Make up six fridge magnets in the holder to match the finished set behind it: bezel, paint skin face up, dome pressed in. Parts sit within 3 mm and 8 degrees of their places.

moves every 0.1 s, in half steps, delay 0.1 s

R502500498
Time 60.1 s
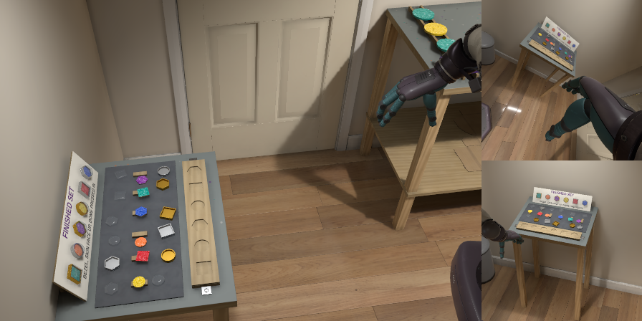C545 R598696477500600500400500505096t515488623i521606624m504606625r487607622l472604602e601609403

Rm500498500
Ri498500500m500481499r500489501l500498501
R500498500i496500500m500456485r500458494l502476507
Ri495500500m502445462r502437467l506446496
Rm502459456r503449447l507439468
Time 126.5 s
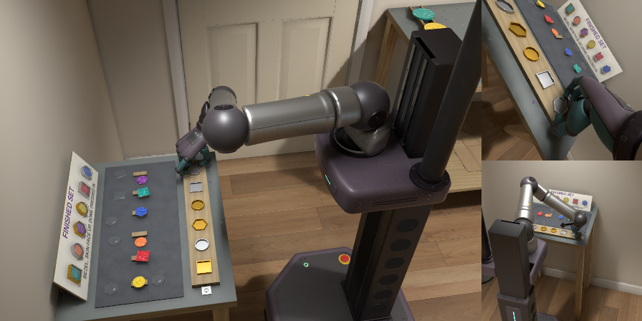C545 R464768509496600506420500440025t516519607i516574608m506544573r490539563l478540557e492676449

R479464488498506500500t500503499i501496499m500500499r500501500l501499501e511478482
R454468472498512498500t500501500i500499500m500500501r500501502l501499501e517478470
R423480457496518499500t500503499i500497499m500500499r500500499l500500499e521482460
R400490443495524497500t500500501i500499500m500500501r500500501l500500501e523486459
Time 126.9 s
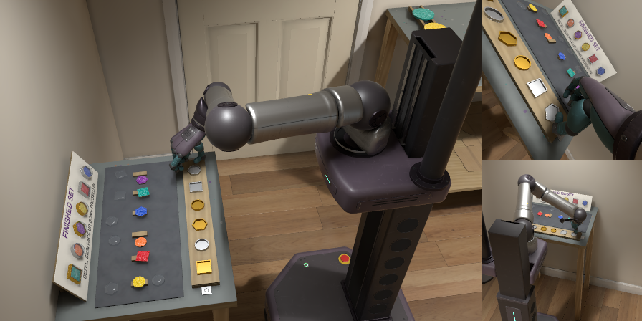C545 R461764507496600505418500442021t516521606i517571607m506544573r490540565l479539559e493673446

R389496437493528497500t500502499i500497499m500500499r500500499l500500499e521490461
R389498437493528497500t501500500i500499500m500500501r500500501l500500501e518496466
R395500440494526499500t500503499i500497499m500500499r500500499l500500499
R413504449496522499500t500500501i500501501m500500501r500500501l500500501
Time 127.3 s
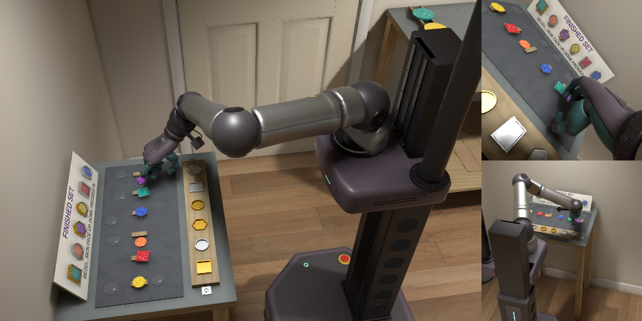C545 R440763496500600501410500457019t517523606i517569607m506543573r490540565l479539559e497671440

R436506463498516500500
R461508479498510500500
R484508491
R496506499
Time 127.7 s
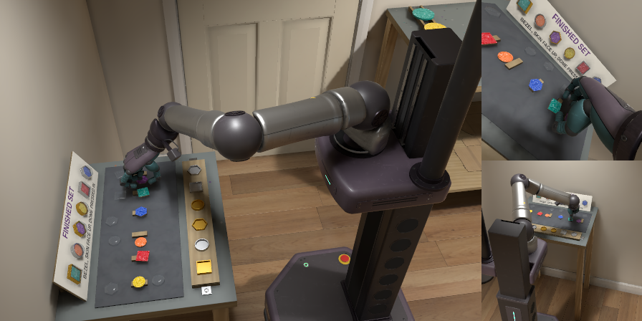C545 R429764489500600500406500466019t517523607i517570608m506543574r490540566l478539559e498671438

hold
hold
R502500502
hold
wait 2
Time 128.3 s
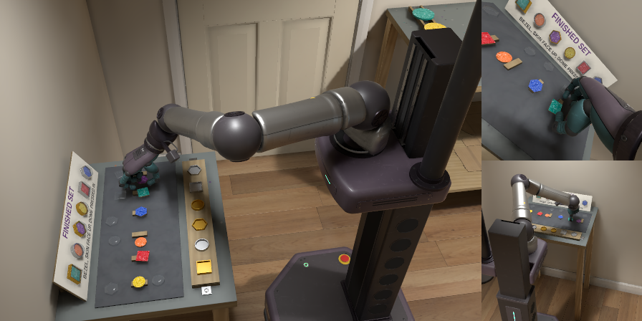C545 R429765489500600500406500466019t517523607i517570608m506543574r490540566l478539560e498672438

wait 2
R502516502500502500500
R502532502e496526499
R502536502
R500526502
R500514502
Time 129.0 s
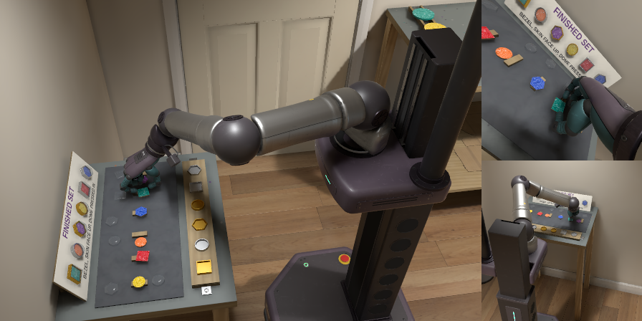C545 R429768489500600500406500467019t517523607i517570608m506543574r490540566l478539560e497675438

hold
hold
R502498500t501505500i501495500
hold
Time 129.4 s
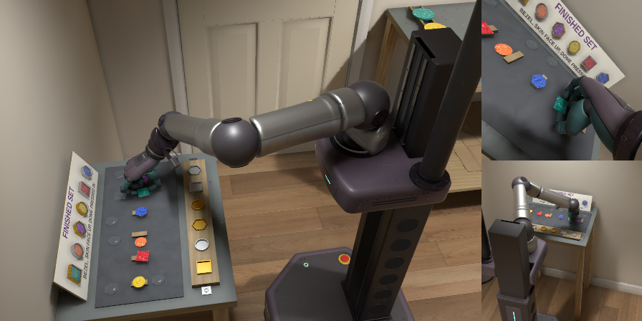C545 R429771489500600500406500467019t517523607i517570608m506543574r490540566l478539560e497676438

Ri501495500
Rt500499499i500499499
Rt500501498i500497498m500500498r500500499l501500499
Rm500500497r500500497l501500497
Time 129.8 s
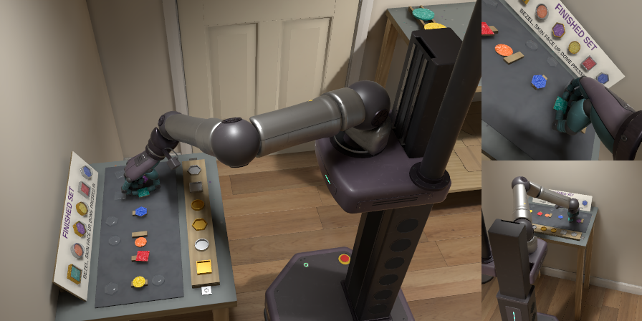C545 R429771489500600500406500467014t517526607i518567608m506543574r490540566l478539560e497676438

R502498502t500503499m500500497
R502490502i500497499m500500497r500500497
R504480499m500500497r500500497l500500498
R510466490500502500500m500500497l500500498
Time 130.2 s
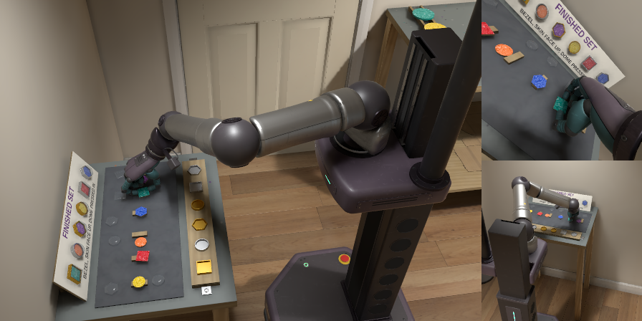C545 R429770489500600500406500467015t517526606i517567607m506544571r490540563l479539557e497676438

R522454474500504500500
R539452448500506500500m500501498r500501499l500501498e547456445
R557456424500508500500e565456425
R568472408500508500500
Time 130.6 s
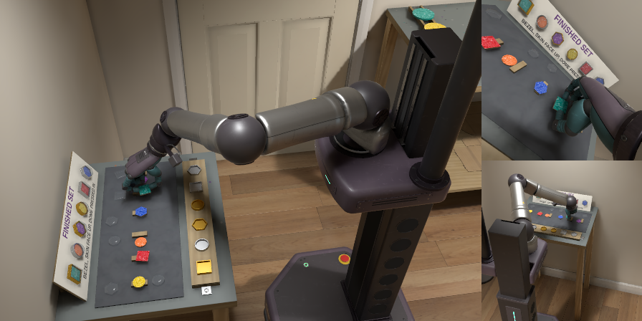C545 R431765486500600500405500468015t517526606i517567608m506544568r490540560l479539555e501670434

R572486403500510500500r499501499
R572496403500510500500
R572498405500508500500e591476430
R572498405500508500500
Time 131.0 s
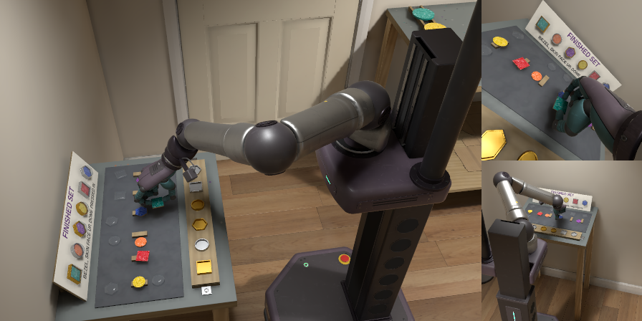C545 R443760470500600500404500473015t517526607i517567608m506545567r490541559l479540554e516663419

R572500405500508500500
R572500405500510498500
R572500405500510498500
R570498406500510498500
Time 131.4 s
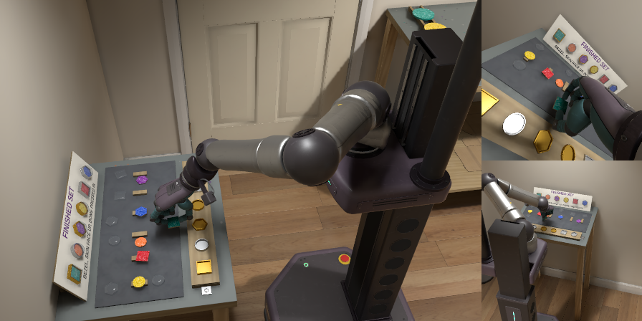C545 R456760451500600500402500479015t517526607i517567608m506545567r490541559l478540553e533659409

R570498406500508500500
R567500410500508500500
R562502419500508500500
R550506438
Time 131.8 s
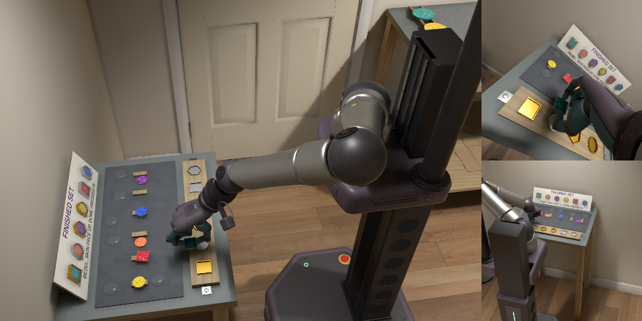C545 R467760437500600500401500484015t517526607i517567608m506545567r490541559l478540553e552653404

R533510457500504500500
R516510479
R507508493
R502504500
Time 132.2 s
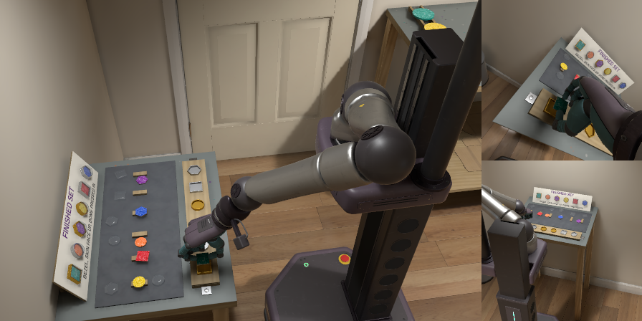C545 R475762426500600500401500488015t517526607i517567608m506545567r490541559l478540553e561652403

hold
hold
hold
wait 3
R503512504492500501500
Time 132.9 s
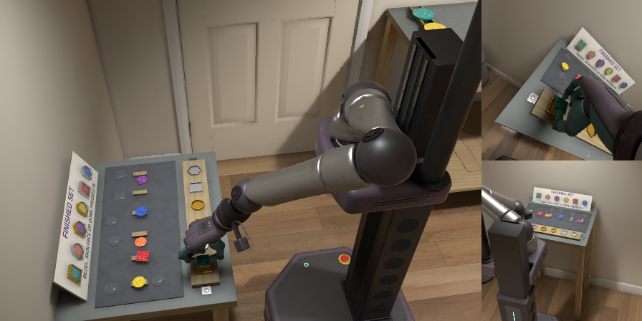C545 R475763425500600500401500488015t517526607i517567608m506545567r490541559l478540553e561652402

R503524504484502503500
R503530504
R501524504
R500516502496500503500
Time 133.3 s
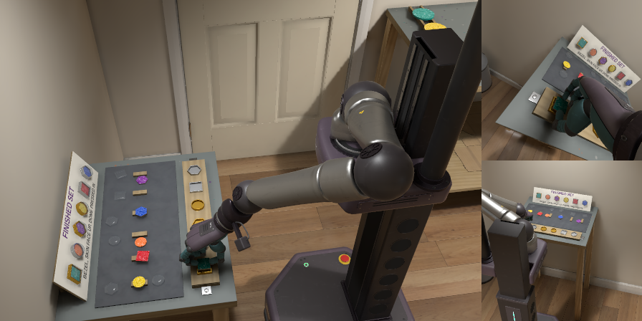C545 R475766425499600494401498489015t517526607i517567608m506545567r490541559l478540553e561659400

hold
R502504502
R502502502500500500500
Rt499502499i501496499
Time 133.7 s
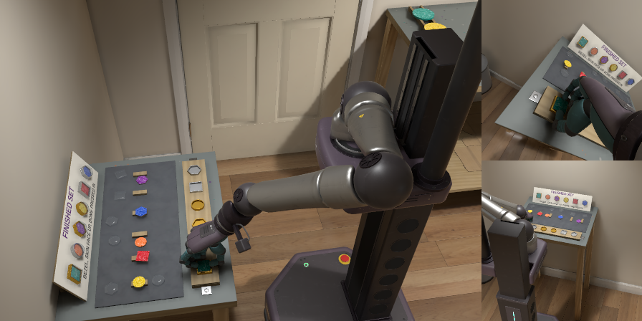C545 R475768425498600493401497489015t517526607i517567608m506545567r490541559l478540553e561662398

hold
hold
Rt499501499i500498499
Rt501500500i499500500
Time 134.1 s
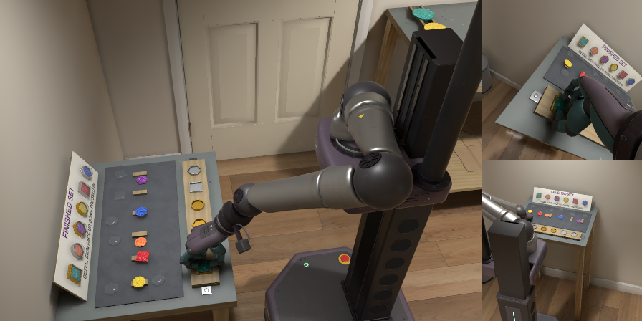C545 R475768425498600493401498489015t517526607i518567608m506545567r490541559l478540553e561663399

Rt500498500i499502500
Rt500497500i500503500
hold
hold
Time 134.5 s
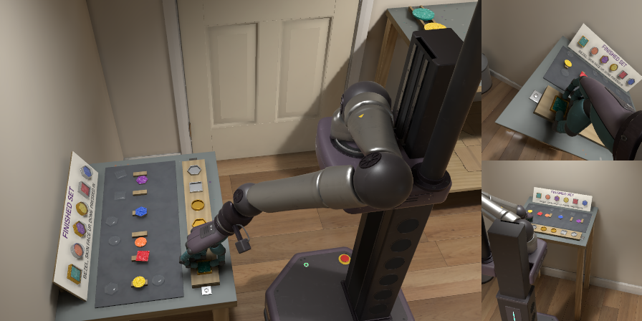C545 R475768425498600493401498489018t517524606i517569608m506545567r490541559l478540553e561663399

R503492504
R501482504
R493476507m500499502r500500502l500500502
R480478514m500499505
R456484526502500500500m500500505
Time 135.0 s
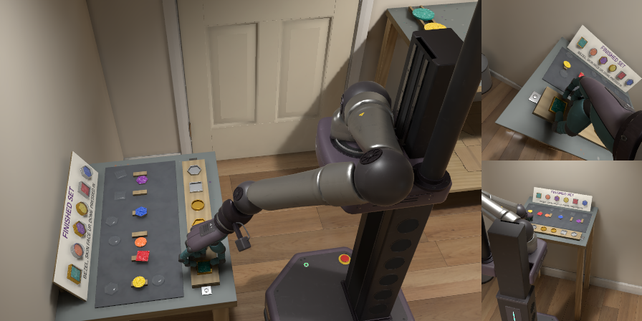C545 R475766425498600493401497489019t517523606i517570608m506544567r490541559l478540554e561660399

R428490540504500499500m500500505r500500502l500500502
R406496550504500499500
R396498556504500499500r500500502e392502534
R393498558504500499500m500500501r500500502l500500502e393504540
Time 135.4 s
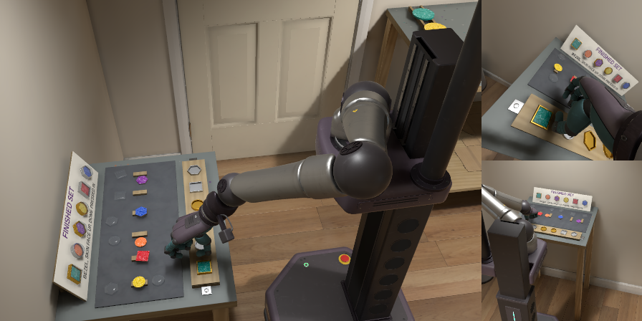C545 R464764431499600495401498489019t517523606i517570608m506544573r490541562l478540556e549659402

R393496558506500499500r500500502
R397498558r500500502l501500501
R404500554504500499500l501500501
R421504545504500499500r500499501
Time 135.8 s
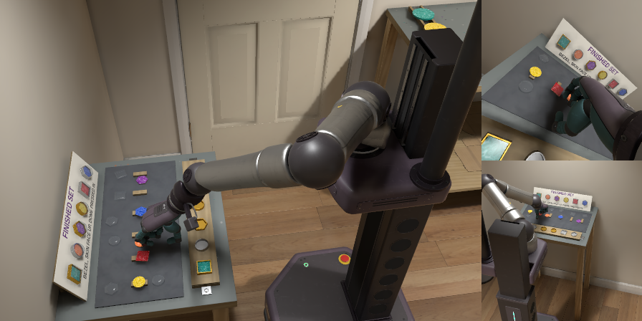C545 R445764441500600498401500488019t517523606i517570608m506544574r490541565l478540558e531660409

R443506533l500499501
R465508521502500502500r500499501
R486508511
R495506505l501500500
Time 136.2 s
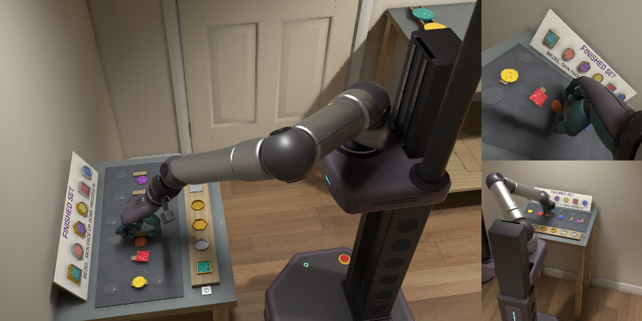C545 R434766447501600500401501488019t517523606i517570608m506544574r490540566l478539559e521663415

R500502502
hold
hold
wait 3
R502516502
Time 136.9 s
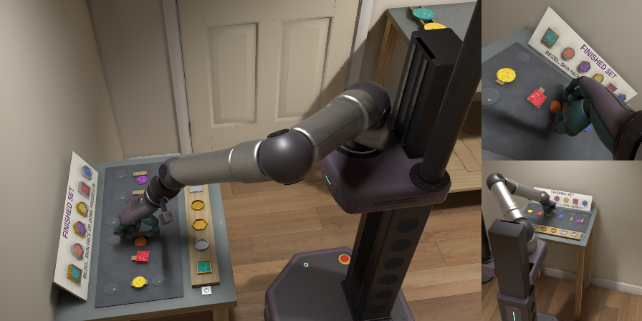C545 R433767447500600500401500488019t517523606i517570608m506544574r490540566l479539559e520664415

R502532502
R502536502
R500526502
R500514502
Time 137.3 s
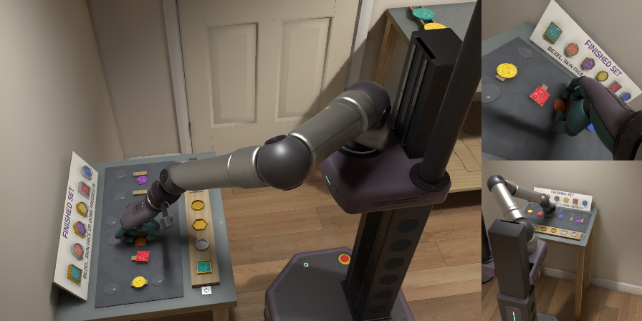C545 R433771447500600500401500488019t517523606i517570608m506544574r490540566l479539559e520667415

hold
hold
Rt500505500i500495500
R502498502
